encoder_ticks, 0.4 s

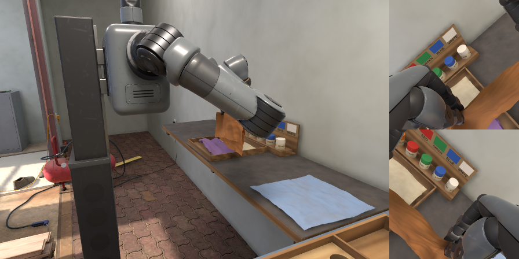R joints 45 35 -54 125 35 -102 72, 476 -7 1013, -19 -1 -98, 98 9 -19, 0, tips 16 35 122, 24 48 124, 6 47 123, -14 43 56. L joints 77 87 -91 140 54 -58 78, 476 168 1012, -16 -1 -99, -98 9 16, 0, tips 17 -39 125, 24 -52 125, 6 -50 125, -14 -43 56. Torso joints 712. Base. Camera -77 -822 1218, 36 90 -25, 93 -38 -1
2558,2447,1437,3472,2450,892,2867,0,16,35,122,24,48,124,6,47,123,-14,43,56,2924,3035,1011,3645,2657,1383,2940,0,17,-39,125,24,-52,125,6,-50,125,-14,-43,56,712,0,0,2048

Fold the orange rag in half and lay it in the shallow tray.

2629,2350,1384,3384,2443,887,2913,0,21,66,108,23,30,115,6,33,115,-13,43,56,2906,3140,1004,3635,2694,1454,2832,0,20,-64,115,23,-39,120,6,-39,119,-13,-43,56,710,0,0,2048
